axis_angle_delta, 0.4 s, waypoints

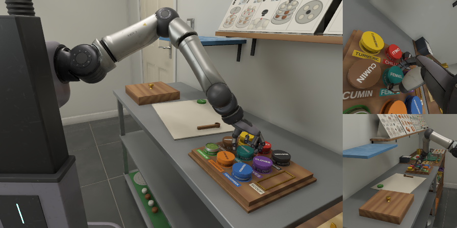R -20 -657 53, 1 0 -100, -14 -99 0, 49, tips 13 8 105, 20 69 106, 5 70 105, -8 36 47. Base. Camera -619 -427 416, 92 1 -38, 1 -100 0

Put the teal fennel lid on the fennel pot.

position: 1.0 -0.1 2.3; rotation: 0.15 0.39 0.91 1.1; gripper: 6.2; thumb: 0.0 -0.7 0.0; index: 0.0 0.7 0.0; middle: 0.0 0.6 0.0; ring: 0.0 -0.1 0.4
base: 0.0 0.0 0.0
